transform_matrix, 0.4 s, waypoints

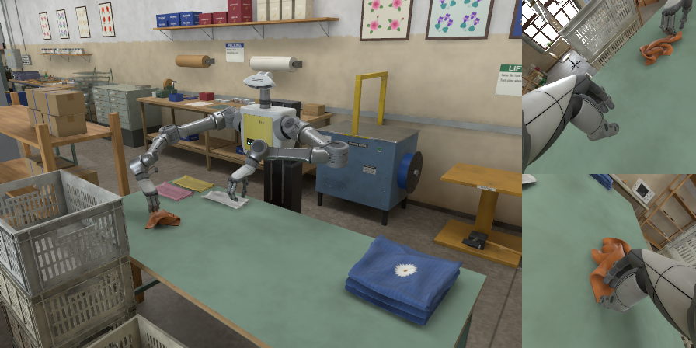R 740 -159 832, 1 3 -100, 24 97 3, 24, tips 15 31 134, 25 71 135, 7 71 135, -11 71 132. L 582 282 961, 0 0 -100, -97 26 0, 30, tips 15 -28 134, 24 -74 135, 7 -74 135, -11 -74 131. Base. Camera 1666 1351 1600, -71 -62 -33, -65 76 -1
right matrix: -0.970 0.243 0.011 0.740 0.244 0.970 0.025 -0.159 -0.004 0.027 -1.000 0.832; gripper: 0.024; thumb: 0.015 0.031 0.134; index: 0.025 0.071 0.135; middle: 0.007 0.071 0.135; ring: -0.011 0.071 0.132
left matrix: -0.256 -0.967 0.001 0.582 -0.967 0.256 -0.003 0.282 0.002 -0.002 -1.000 0.961; gripper: 0.030; thumb: 0.015 -0.028 0.134; index: 0.024 -0.074 0.135; middle: 0.007 -0.074 0.135; ring: -0.011 -0.074 0.131
base: 0.000 0.000 0.000

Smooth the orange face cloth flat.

right matrix: -0.970 0.243 0.011 0.740 0.244 0.970 0.025 -0.160 -0.004 0.027 -1.000 0.822; thumb: 0.016 0.030 0.134
left middle: 0.007 -0.074 0.136
